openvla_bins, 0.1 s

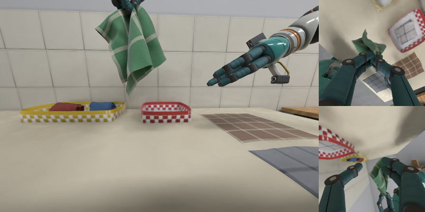R 147 -67 270, -86 48 14, -13 4 -99, 42, tips 0 -30 146, 12 30 147, -12 29 147. L -72 -223 240, -1 98 21, 60 -16 79, 0, tips 0 6 146, 12 -2 147, -12 -4 148. Base. Head -3 12. Camera 936, 0 -98 -21

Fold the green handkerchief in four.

124 126 128 128 128 128 85 128 128 128 128 128 128 128 128 128 129 128 130 128 136 129 0 128 128 128 128 128 128 128 128 128 128 128 128 128 128
